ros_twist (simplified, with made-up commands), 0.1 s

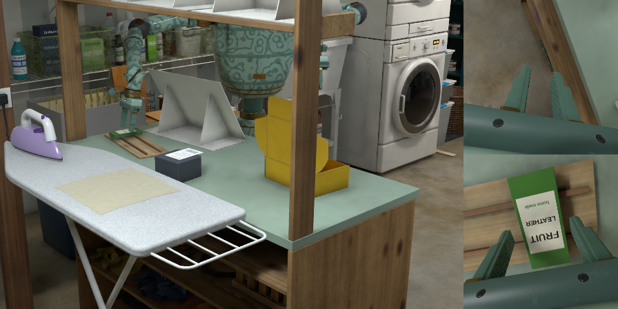R 409 -606 872, 7 -19 -98, -92 -39 1, 70. L 577 137 1044, 45 -2 -89, -3 -100 1, 26. Base. Camera 3092 -629 1614, -94 16 -31, 17 99 0

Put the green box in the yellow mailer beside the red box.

right_twist: {linear: {x: -0.004, y: -0.006, z: -0.046}, angular: {x: 0.01, y: 0.05, z: 0.00}}
right_gripper: {position: 0.066}
left_twist: {linear: {x: 0.000, y: 0.000, z: 0.000}, angular: {x: 0.00, y: 0.00, z: 0.00}}
left_gripper: {position: 0.026}
cmd_vel: {linear: {x: 0.000, y: 0.000}, angular: {z: 0.00}}
